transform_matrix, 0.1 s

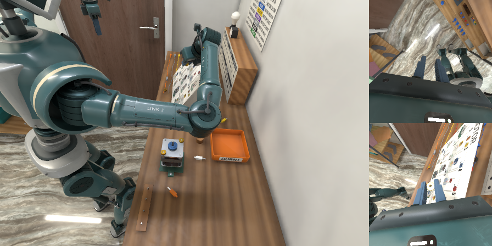R 529 -144 290, 21 64 -74, 95 -30 1, 19. L 360 299 324, 1 -1 -100, -27 -96 0, 23. Base. Camera -35 -644 687, 53 45 -72, 70 -71 7
right matrix: 0.213 0.954 0.211 0.529 0.709 -0.300 0.638 -0.144 0.672 0.013 -0.740 0.290; gripper: 0.019
left matrix: 0.963 -0.270 0.009 0.360 -0.270 -0.963 -0.007 0.299 0.011 0.005 -1.000 0.324; gripper: 0.023
base: 0.000 0.000 0.000

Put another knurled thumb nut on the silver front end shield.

right matrix: 0.094 0.992 0.089 0.486 0.734 -0.129 0.667 -0.116 0.673 0.003 -0.740 0.269; gripper: 0.009
left matrix: 0.963 -0.270 0.009 0.360 -0.270 -0.963 -0.007 0.299 0.011 0.004 -1.000 0.324
